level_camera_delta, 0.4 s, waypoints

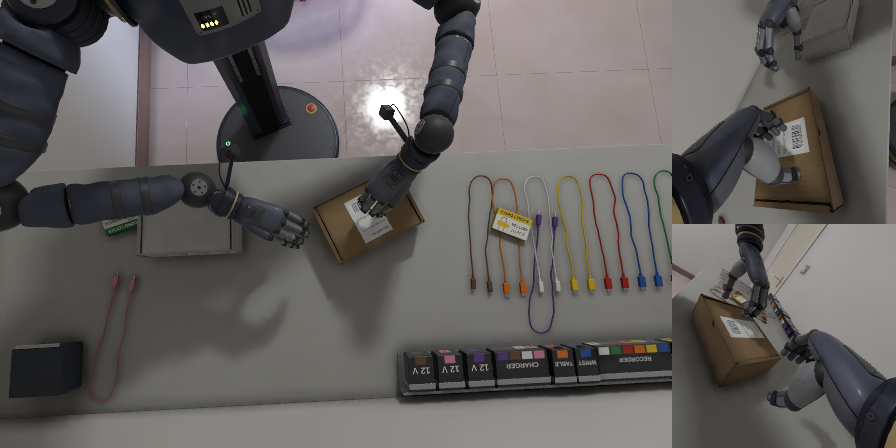R -94 843 117, 43 89 -17, 83 -46 -32, 60, tips 15 10 124, 21 84 125, 4 85 125, -13 85 121, -28 88 109. L 105 856 197, -2 100 -3, 70 3 71, 63, tips 15 -9 125, 21 -87 125, 4 -87 126, -13 -85 122, -27 -86 109. Base. Camera 1778, 1 99 14, 100 -1 0

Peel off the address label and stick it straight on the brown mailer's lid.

R488490472504484513503t500499500i500501500m500501500r500501500l500500500 L587483534491486508499t500501500i500500500m500502500r500499500l499498500 B500500501
